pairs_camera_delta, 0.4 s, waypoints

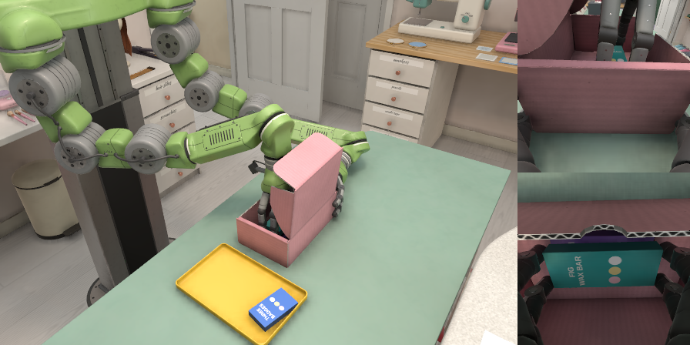R 64 111 1039, 13 86 50, 60 -47 65, 108, tips 19 -63 147, 18 61 147, -18 62 147, -18 -62 147. L 135 68 1094, -60 60 -53, -79 -33 51, 126, tips 19 80 140, 18 -78 141, -18 -77 143, -18 80 141. Base. Camera 1517, -3 -82 -57

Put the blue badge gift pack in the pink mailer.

R: position x=-1 y=-8 z=-4 grip=+5 thumb thumb_x=+0 thumb_y=-2 thumb_z=+0 index index_x=+0 index_y=+3 index_z=+0 middle middle_x=+0 middle_y=+1 middle_z=+0 ring ring_x=+0 ring_y=-1 ring_z=+0 | L: position x=+0 y=+0 z=+0 rotation rx=+0.0 ry=+0.2 rz=-0.2 thumb thumb_x=-1 thumb_y=-10 thumb_z=+4 index index_x=+1 index_y=+19 index_z=+6 middle middle_x=+1 middle_y=+46 middle_z=+7 ring ring_x=+1 ring_y=-49 ring_z=+9 | base forward=+0 left=+0 turn_left=+0.0
